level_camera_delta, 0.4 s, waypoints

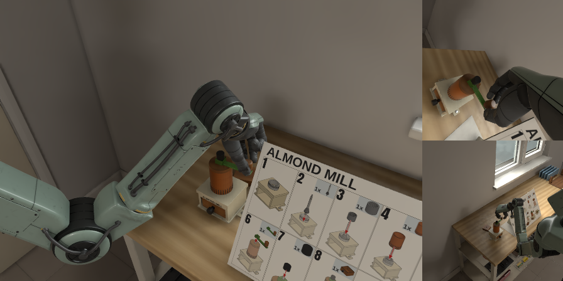R 51 543 600, 23 97 -5, 21 0 98, 23, tips 20 35 148, 30 77 150, 8 77 150, -13 49 80. Camera 727, -4 62 78, 100 6 0

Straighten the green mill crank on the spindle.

R500500500500500500487t500506500i500492500m500492500r501500500
